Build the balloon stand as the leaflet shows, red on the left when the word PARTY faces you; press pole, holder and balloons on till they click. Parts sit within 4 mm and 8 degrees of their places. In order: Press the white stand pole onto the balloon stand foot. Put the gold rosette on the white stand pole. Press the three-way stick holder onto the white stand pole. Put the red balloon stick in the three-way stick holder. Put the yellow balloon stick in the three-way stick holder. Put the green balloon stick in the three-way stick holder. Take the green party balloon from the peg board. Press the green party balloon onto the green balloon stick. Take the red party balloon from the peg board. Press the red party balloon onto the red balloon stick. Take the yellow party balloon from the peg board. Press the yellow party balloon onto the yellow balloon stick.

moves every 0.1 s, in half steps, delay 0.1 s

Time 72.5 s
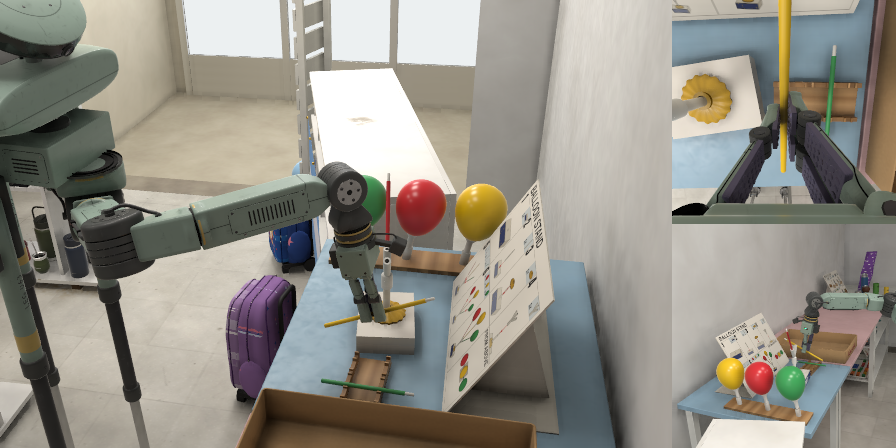C529 R514681512532594492477500403006e410635486

R514412552487498441500
R512412553487498441500
R512412553487498439500e463510486
R512414553487498439500e481534481
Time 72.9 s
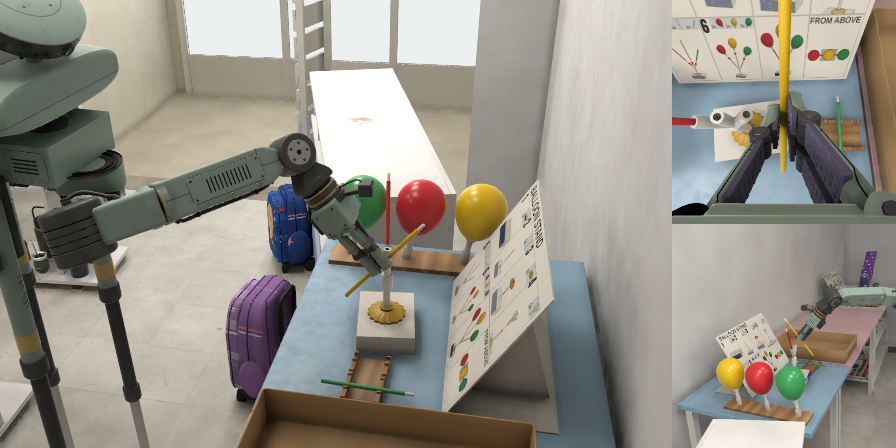C529 R517662523569571485478500402006e399631484

R512414551487498439500e491532486
R512414551487498439500
R509428548489498445500
R508450540490498455500
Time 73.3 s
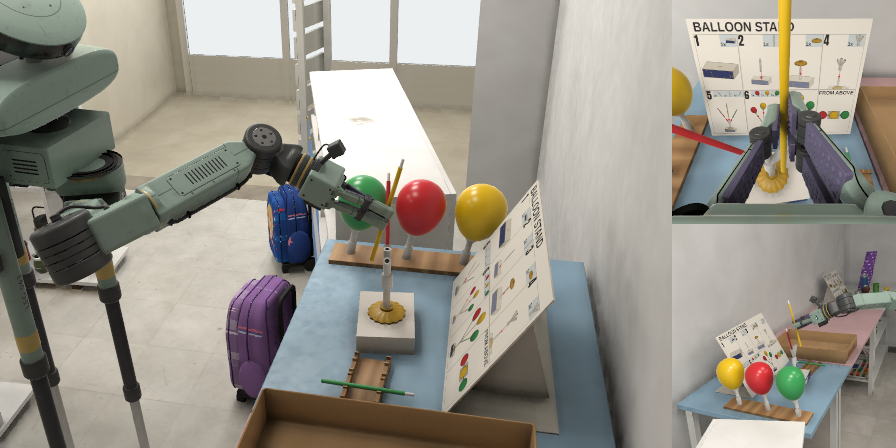C529 R519647532590540481480500402006e398635482

R507480525493500469500
R505504513496500482500
hold
R503506501499500498500
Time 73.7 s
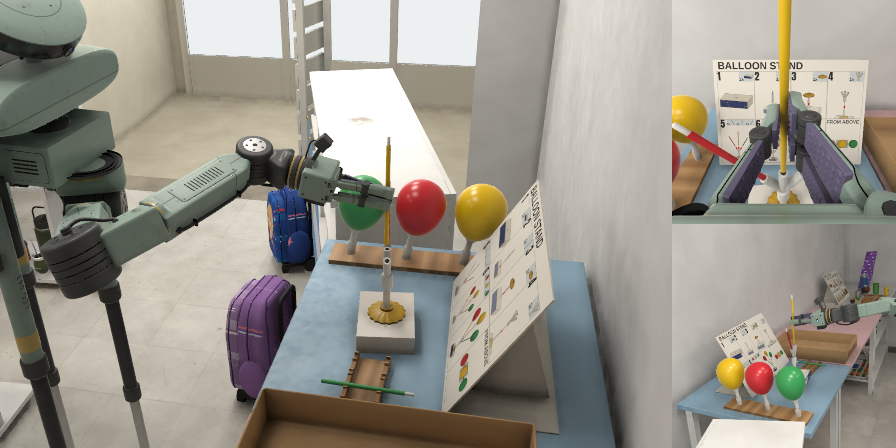C529 R519643537596520481480500402006e401641481

hold
hold
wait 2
R499502498
R497506499499500498500
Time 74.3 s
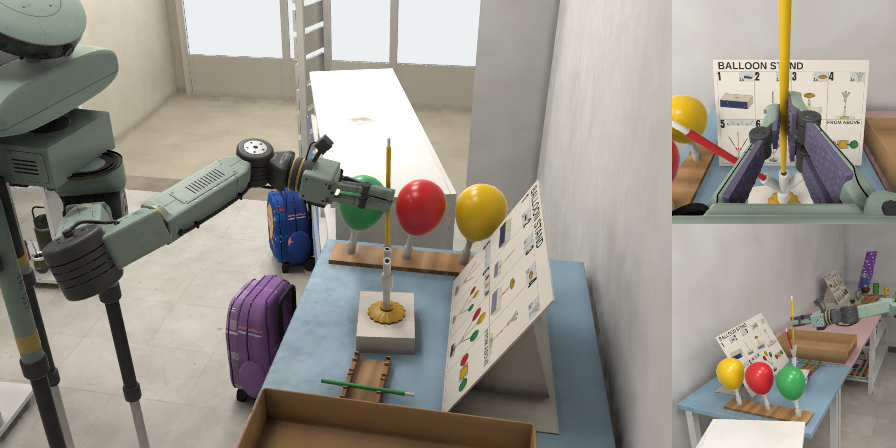C529 R520644537596520481480500402006e402641481

R497510499
R499512498
R500510500
R500510500e500500500
